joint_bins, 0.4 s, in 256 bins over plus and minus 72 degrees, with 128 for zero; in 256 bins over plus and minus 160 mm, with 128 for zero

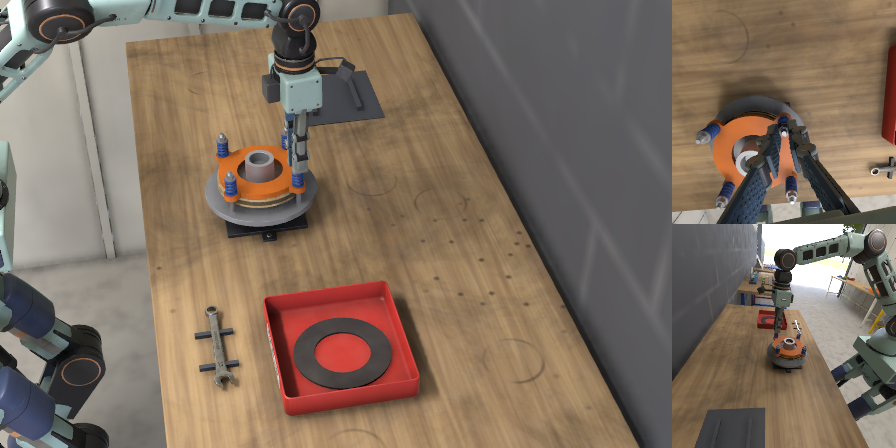R joints 35 40 47 80 -29 72 5, 585 -57 143, 0 1 -100, 16 -99 -1, 13. Torso joints 329. Base. Camera 363 -1563 1231, 14 76 -63, 98 -19 -1

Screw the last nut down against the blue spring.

117 122 109 128 141 124 211 15 128 128 128 128
